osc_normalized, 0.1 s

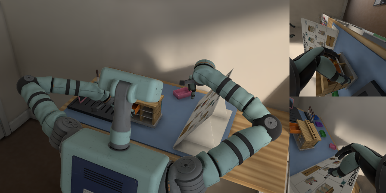R 541 -102 1081, 8 4 -100, 90 42 9, 40, tips 13 13 105, 18 66 106, 3 66 105. L 503 209 886, 50 5 -87, -9 100 0, 68, tips 13 1 104, 18 -79 105, 3 -80 105. Base. Camera -504 -352 1799, 75 33 -58, 42 -91 2

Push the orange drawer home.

[0.000, 0.000, 0.000, 0.000, 0.000, 0.000, -0.01, 0.000, 0.000, 0.000, 0.000, 0.000, 0.000, 0.000, 0.000, 0.000, 0.074, 0.001, -0.003, 0.002, -0.046, 0.029, -0.69, 0.000, 0.000, 0.000, 0.000, 0.000, 0.000, 0.000, 0.000, 0.000, 0.000, 0.000, 0.000]
